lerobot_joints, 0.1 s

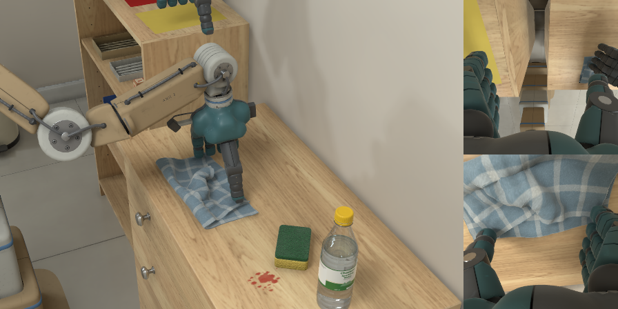R joints 34 28 75 28 -103 -78, 604 -381 40, 9 1 -100, 15 99 3, 153, tips 0 -90 180, 43 88 184, 14 88 184, -14 88 184, -43 88 184. L joints 91 -6 27 17 -109 121, 657 -68 288, 0 0 -100, 1 -100 0, 156, tips 0 97 180, 43 -93 183, 14 -93 183, -14 -93 183, -43 -93 183. Torso joints 585. Camera 91 -1513 940, 35 74 -57, 91 -42 0
{"right_j1.pos": 34.1, "right_j2.pos": 28.0, "right_j3.pos": 74.8, "right_j4.pos": 28.0, "right_j5.pos": -103.1, "right_j6.pos": -78.0, "right_grip.pos": 98, "right_thumb_x.pos": 0.0, "right_thumb_y.pos": -90.4, "right_thumb_z.pos": 180.3, "right_index_x.pos": 42.7, "right_index_y.pos": 87.9, "right_index_z.pos": 183.6, "right_middle_x.pos": 14.2, "right_middle_y.pos": 87.9, "right_middle_z.pos": 183.6, "right_ring_x.pos": -14.2, "right_ring_y.pos": 87.9, "right_ring_z.pos": 183.6, "right_little_x.pos": -42.7, "right_little_y.pos": 87.9, "right_little_z.pos": 183.6, "left_j1.pos": 90.9, "left_j2.pos": -6.4, "left_j3.pos": 26.7, "left_j4.pos": 16.7, "left_j5.pos": -108.8, "left_j6.pos": 120.8, "left_grip.pos": 100, "left_thumb_x.pos": 0.0, "left_thumb_y.pos": 96.6, "left_thumb_z.pos": 180.2, "left_index_x.pos": 42.7, "left_index_y.pos": -93.4, "left_index_z.pos": 183.4, "left_middle_x.pos": 14.2, "left_middle_y.pos": -93.4, "left_middle_z.pos": 183.4, "left_ring_x.pos": -14.2, "left_ring_y.pos": -93.4, "left_ring_z.pos": 183.4, "left_little_x.pos": -42.7, "left_little_y.pos": -93.4, "left_little_z.pos": 183.4, "t1.pos": 585.2}

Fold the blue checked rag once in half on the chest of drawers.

{"right_j1.pos": 33.9, "right_j2.pos": 27.6, "right_j3.pos": 74.8, "right_j4.pos": 27.1, "right_j5.pos": -102.7, "right_j6.pos": -78.7, "right_grip.pos": 98, "right_thumb_x.pos": 0.0, "right_thumb_y.pos": -90.8, "right_thumb_z.pos": 180.1, "right_index_x.pos": 42.7, "right_index_y.pos": 88.3, "right_index_z.pos": 183.4, "right_middle_x.pos": 14.2, "right_middle_y.pos": 88.3, "right_middle_z.pos": 183.4, "right_ring_x.pos": -14.2, "right_ring_y.pos": 88.3, "right_ring_z.pos": 183.4, "right_little_x.pos": -42.7, "right_little_y.pos": 88.3, "right_little_z.pos": 183.4, "left_j1.pos": 91.0, "left_j2.pos": -6.4, "left_j3.pos": 26.7, "left_j4.pos": 16.8, "left_j5.pos": -108.7, "left_j6.pos": 120.8, "left_grip.pos": 100, "left_thumb_x.pos": 0.0, "left_thumb_y.pos": 96.6, "left_thumb_z.pos": 180.2, "left_index_x.pos": 42.7, "left_index_y.pos": -93.4, "left_index_z.pos": 183.4, "left_middle_x.pos": 14.2, "left_middle_y.pos": -93.4, "left_middle_z.pos": 183.4, "left_ring_x.pos": -14.2, "left_ring_y.pos": -93.4, "left_ring_z.pos": 183.4, "left_little_x.pos": -42.7, "left_little_y.pos": -93.4, "left_little_z.pos": 183.4, "t1.pos": 585.2}
